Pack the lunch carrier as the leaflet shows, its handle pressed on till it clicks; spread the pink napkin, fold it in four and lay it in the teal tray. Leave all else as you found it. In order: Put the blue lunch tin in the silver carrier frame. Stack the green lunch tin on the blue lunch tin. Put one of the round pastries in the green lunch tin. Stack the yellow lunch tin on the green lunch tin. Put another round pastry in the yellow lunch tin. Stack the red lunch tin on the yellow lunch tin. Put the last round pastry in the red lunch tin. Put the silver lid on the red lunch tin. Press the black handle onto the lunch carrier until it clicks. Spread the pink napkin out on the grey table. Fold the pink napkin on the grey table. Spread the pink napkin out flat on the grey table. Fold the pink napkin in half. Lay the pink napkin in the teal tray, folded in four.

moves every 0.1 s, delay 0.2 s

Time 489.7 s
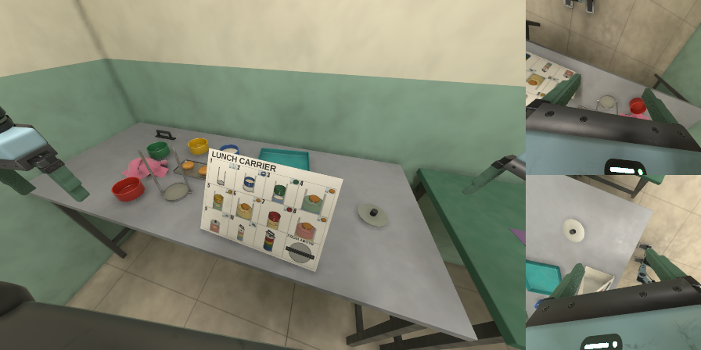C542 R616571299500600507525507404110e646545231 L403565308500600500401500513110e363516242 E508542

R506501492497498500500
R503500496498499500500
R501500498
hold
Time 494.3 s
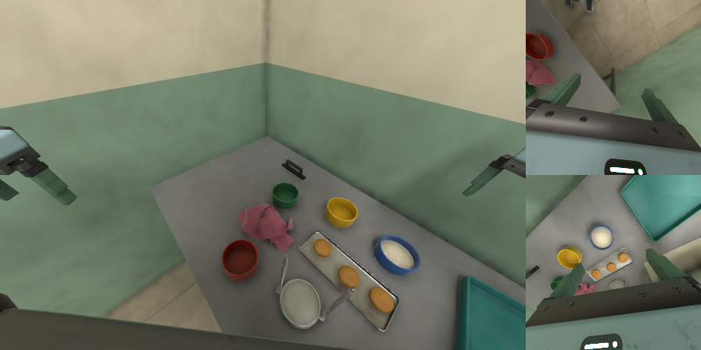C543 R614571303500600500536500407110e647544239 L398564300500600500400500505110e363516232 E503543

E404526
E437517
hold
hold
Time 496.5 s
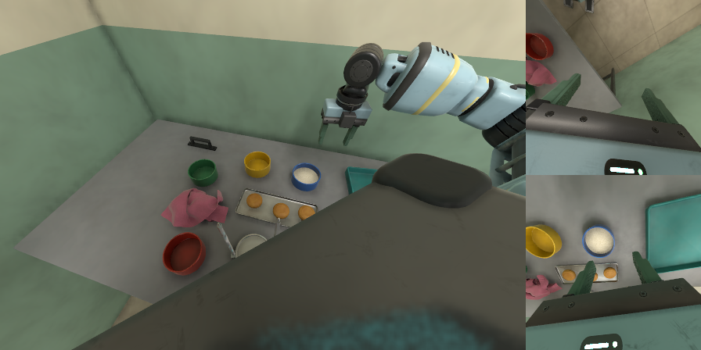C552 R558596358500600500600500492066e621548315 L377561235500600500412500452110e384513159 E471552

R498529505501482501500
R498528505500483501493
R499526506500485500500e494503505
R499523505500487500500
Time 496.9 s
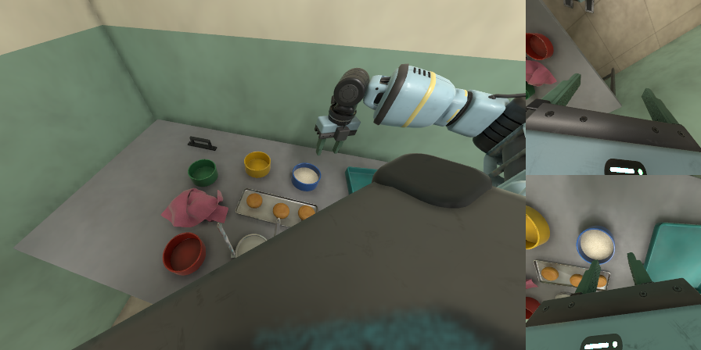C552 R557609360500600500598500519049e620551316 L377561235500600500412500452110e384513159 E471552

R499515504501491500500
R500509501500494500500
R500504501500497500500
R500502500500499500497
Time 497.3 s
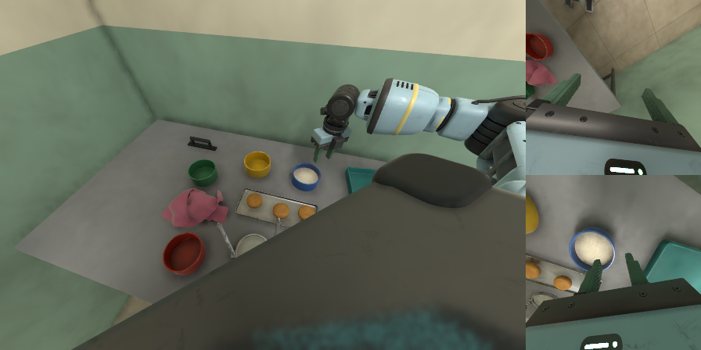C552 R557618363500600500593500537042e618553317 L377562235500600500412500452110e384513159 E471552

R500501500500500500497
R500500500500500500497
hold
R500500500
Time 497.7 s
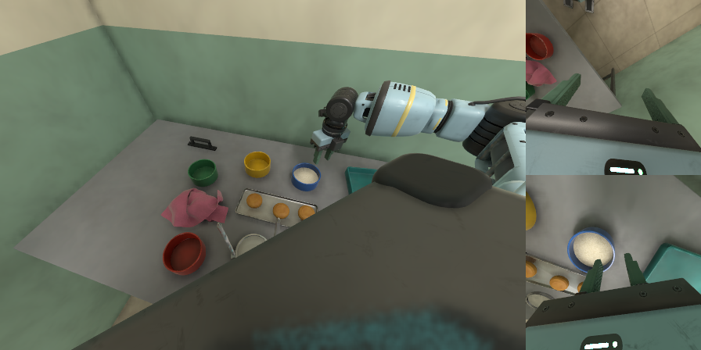C552 R557620363500600500592500540039e618553317 L377562235500600500412500452110e384513159 E471552

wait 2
R500506500
R500513500500500500494
R500522500
R500527501500500500493
R500527501
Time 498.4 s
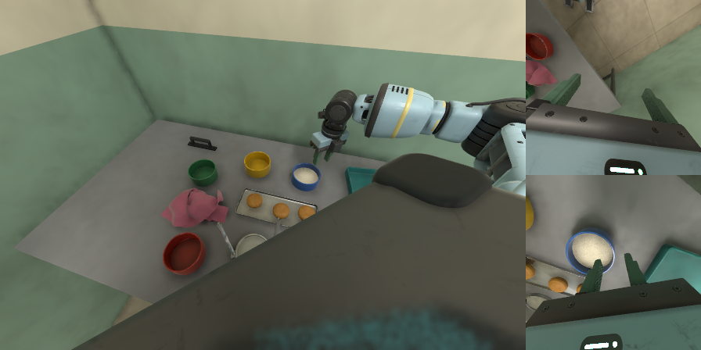C552 R557622363500600500592500540037e618554318 L377562235500600500412500452110e384513159 E471552

R500524500
R500518499
R500511500
R500506500
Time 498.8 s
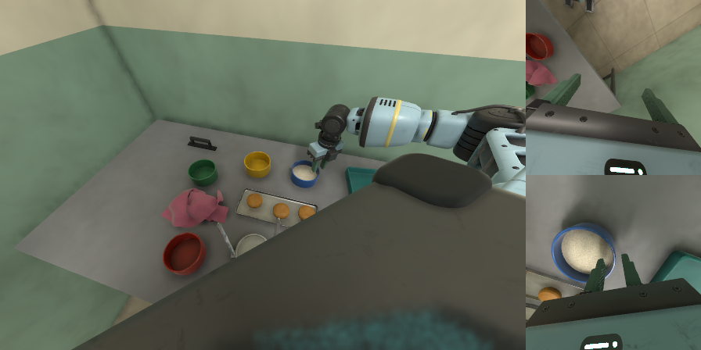C552 R557633363500600500592500540030e616557318 L377562235500600500412500452110e384513159 E471552

R500502499500499500497
hold
hold
R501501498500500500472
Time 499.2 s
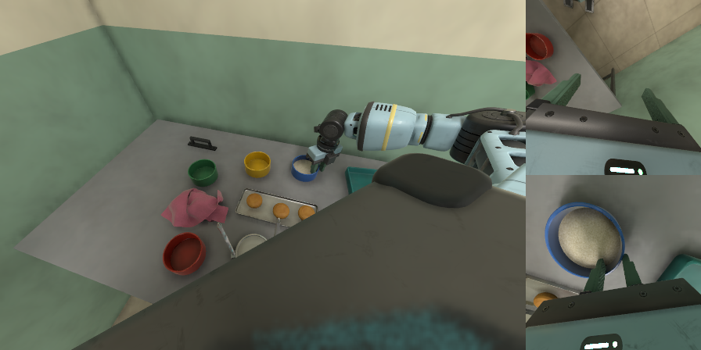C552 R557636363500600500592500540030e616558319 L377562235500600500412500452110e384513159 E471552

hold
R501501497
hold
hold
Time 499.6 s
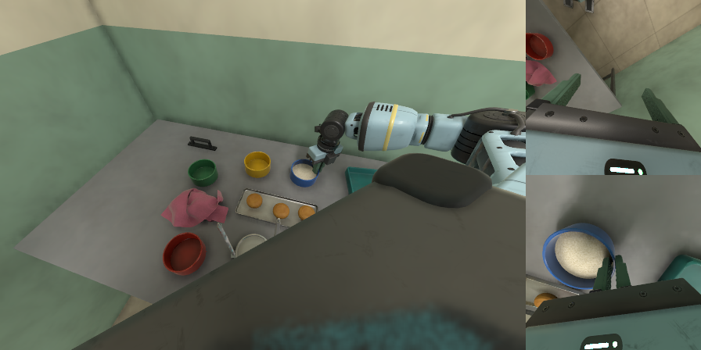C552 R557636364499600501592500539004e616558318 L377562235500600500412500452110e384513159 E471552

hold
hold
hold
hold
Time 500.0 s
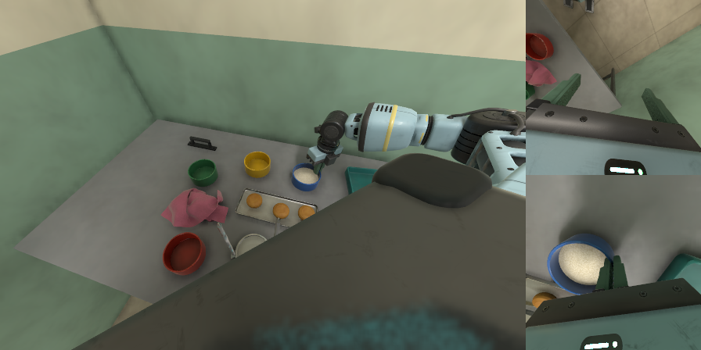C552 R557637363500600501592500540004e616558318 L377562235500600500412500452110e384513159 E471552

hold
R499498501
hold
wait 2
R499493499
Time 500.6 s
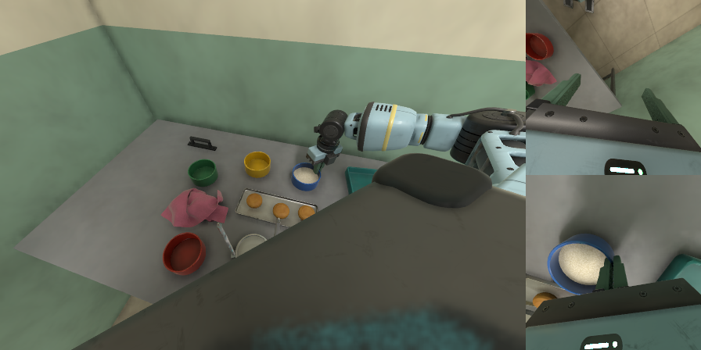C552 R557636363500600500592500540004e616558319 L377561235500600500412500452110e384513159 E471552

R498486498499498501500
R495475494500496501500
R491466490500493500500
R486458485500490500500
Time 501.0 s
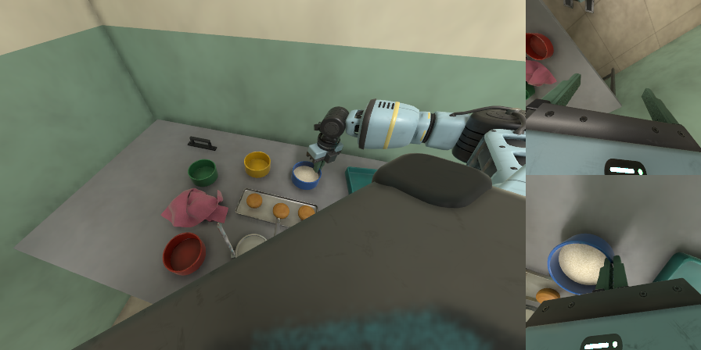C552 R556632363500600500591500542004e616558318 L377561235500600500412500452110e384513159 E471552

R483456482499488500500
R481455480499487500500
R480455480499486501500e496488505
R480455479499485501500
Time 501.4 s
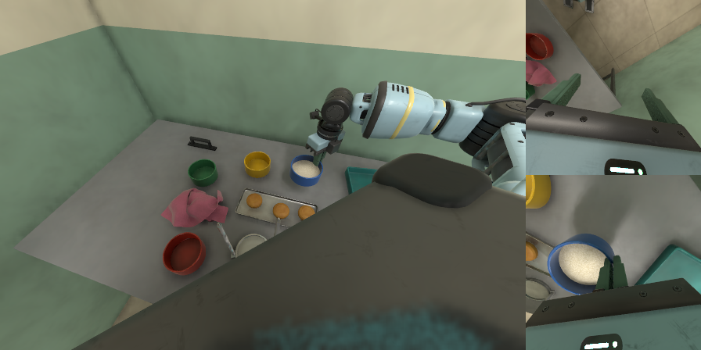C552 R550615356500600500583500555004e617554318 L377562235500600500412500452110e384513159 E471552

R480455479500486500500
R480455479500486500500
R480455480499486500500
R480455480499486500500
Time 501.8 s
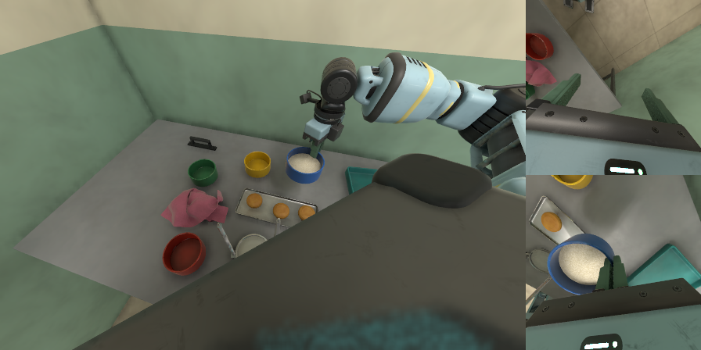C552 R542595347500600501570499572004e615549321 L377561235500600500412500452110e384513159 E471552

R480455479499486501500
R481456479499486501500e480483512
R480457479500486500500e477481513
R478463478500486500500e474481513
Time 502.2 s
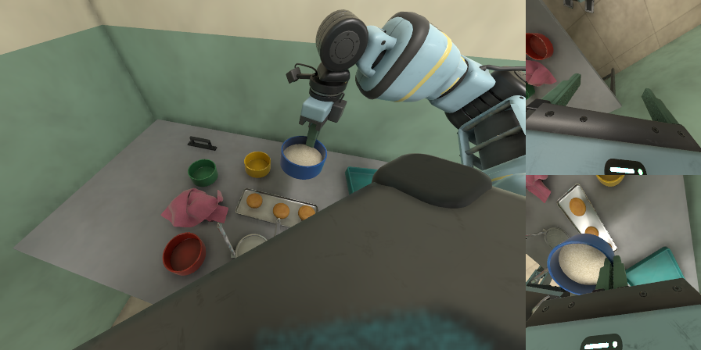C552 R533576338500600500553500585004e608545326 L377561235500600500412500452110e384513159 E471552

R476472475499486500500e476477510
R473484471499486500500e474482510
R470496468499486500500e469489511
R467507465499486500500e464496512
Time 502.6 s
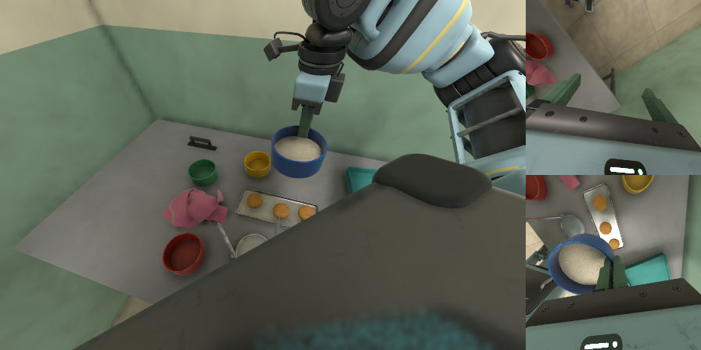C552 R524562327500600500534500594004e597536331 L377561235500600500412500452110e384513159 E471552

R465511463499486501500e460497511
R465513462499486501500e457500510
R466513463499486500500e453500508
R468510467500487500500e455499505
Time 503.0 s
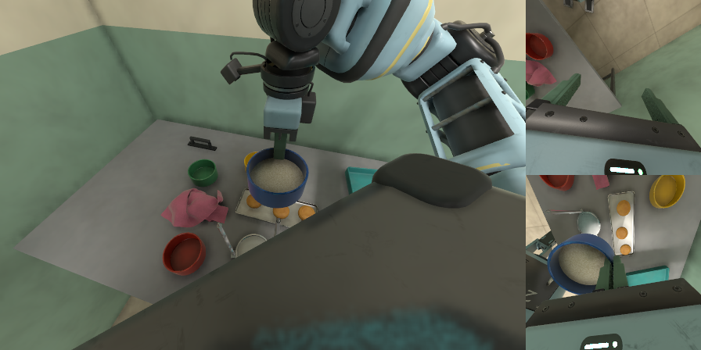C552 R510565312500600500513500599004e582532336 L377561235500600500412500452110e384513159 E471552

R473510471499488501500e460500501
R481507479499492501500
R489504488499496500500
R494501494499498500500
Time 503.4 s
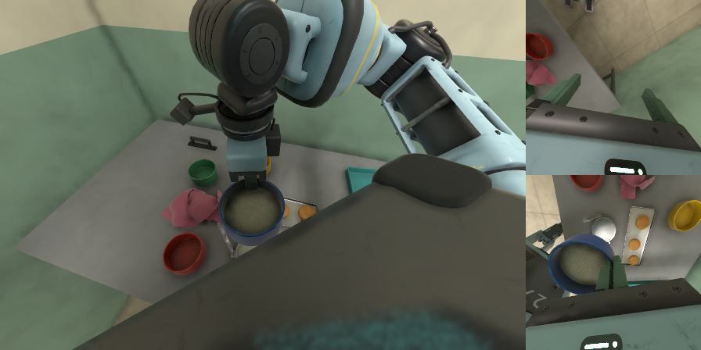C552 R497570299500600500494500600004e563532338 L377561235500600500412500452110e384513159 E471552

R497500497
hold
hold
hold
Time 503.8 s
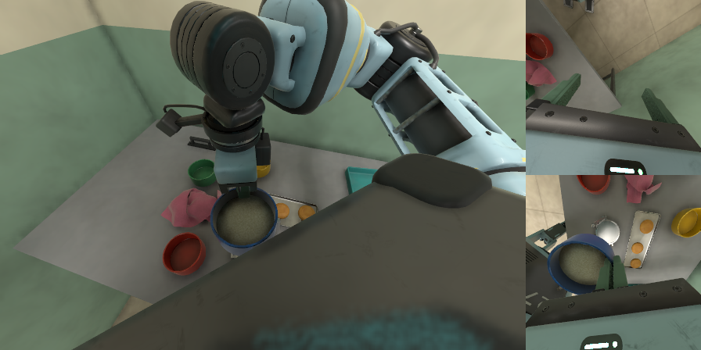C552 R494571296500600500492500600004e557532338 L377561235500600500412500452110e384513159 E471552

hold
hold
R501500500
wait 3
R500503499500499500500
R501508499
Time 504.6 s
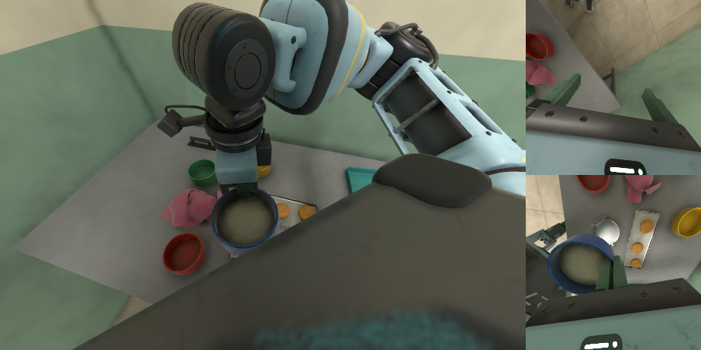C552 R495571296500600500492500600004e558533338 L377561235500600500412500452110e384513159 E471552

R502513500
R502518500
R500527502
R499536504
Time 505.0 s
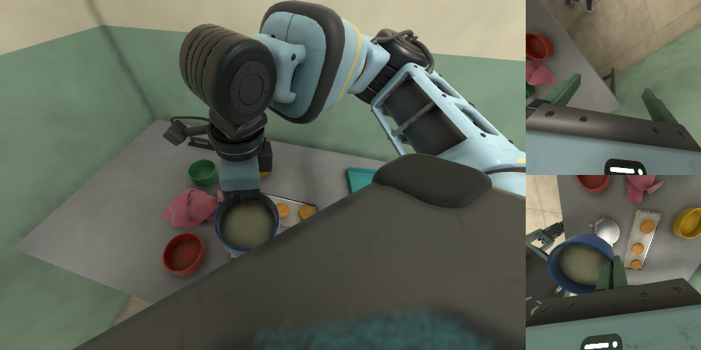C552 R495575296500600500491500600004e558535338 L377561235500600500412500452110e384513159 E471552

R500543508e508525501
R499548511e510526501
R499550510e508528500
R500552506e506530498
